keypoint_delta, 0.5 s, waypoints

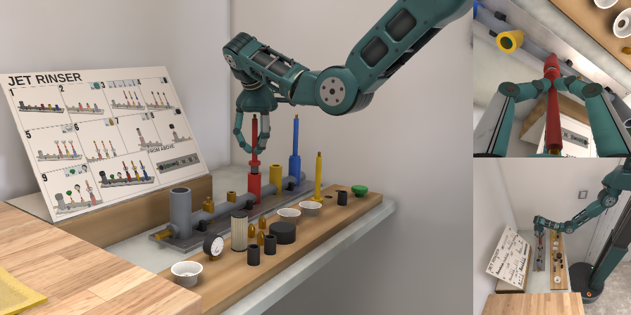R 47 250 1073, -2 100 -1, -57 -2 -82, 7, tips 0 -11 150, 10 6 151, -11 6 151. Base. Camera 382, 0 25 97, 100 0 0

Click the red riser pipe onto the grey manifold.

R500523500517501526482500475t500529479i462479464m538478461 B500500500
